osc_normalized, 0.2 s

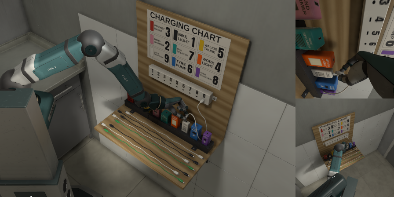R 150 -691 990, -39 -66 -64, 75 -63 20, 0, tips 15 35 124, 21 56 126, 7 45 63. Base. Camera -824 -508 1989, 74 0 -67, -1 -100 0

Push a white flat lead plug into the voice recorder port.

[0.000, 0.000, 0.000, 0.000, 0.000, 0.000, 1.00, 0.000, 0.000, 0.000, 0.000, 0.000, 0.000, 0.000, 0.000, 0.000, 0.000, 0.000, 0.000]
